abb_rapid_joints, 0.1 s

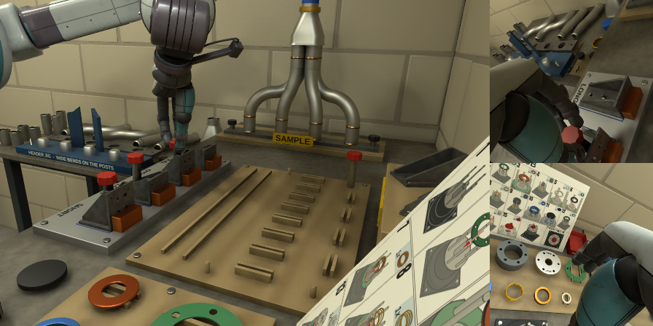R joints 137 57 -69 115 73 -106 68, 691 -276 322, 0 0 -100, 95 -32 0, 119, tips 21 -14 152, 30 130 154, 6 130 155. L joints -33 139 64 100 117 -113 -162, 655 262 95, 0 0 -100, 80 -59 0, 19, tips 21 -37 153, 34 -76 155, 9 -78 154. Torso joints 323. Base. Camera 1091 -311 295, -41 85 -33, 90 44 2
T_ROB_R: MoveAbsJ [136.6,57.2,-68.6,114.6,72.8,-105.6,68.4], vmax, fine, tool0;
T_ROB_R: g_MoveTo 119.0;
T_ROB_R: Set_thumb [21.3,-13.6,151.9];
T_ROB_R: Set_index [29.9,129.6,153.6];
T_ROB_R: Set_middle [5.7,130.3,154.5];
T_ROB_L: MoveAbsJ [-32.6,139.0,64.0,99.9,116.7,-113.0,-162.3], vmax, fine, tool0;
T_ROB_L: g_MoveTo 19.1;
T_ROB_L: Set_thumb [20.7,-37.4,153.0];
T_ROB_L: Set_index [34.1,-76.2,154.9];
T_ROB_L: Set_middle [8.6,-77.7,153.8];
Set_torso [322.7];
Set_base [0.0,0.0,0.0];

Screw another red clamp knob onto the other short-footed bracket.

T_ROB_R: MoveAbsJ [136.7,57.3,-68.5,114.7,72.9,-105.7,68.5], vmax, fine, tool0;
T_ROB_L: MoveAbsJ [-32.0,138.8,63.9,99.2,119.1,-112.9,-159.1], vmax, fine, tool0;
T_ROB_L: g_MoveTo 6.2;
T_ROB_L: Set_thumb [19.7,-37.5,153.0];
T_ROB_L: Set_index [34.2,-76.2,153.9];
T_ROB_L: Set_middle [8.6,-77.7,152.8];
Set_base [0.1,-0.1,0.0];
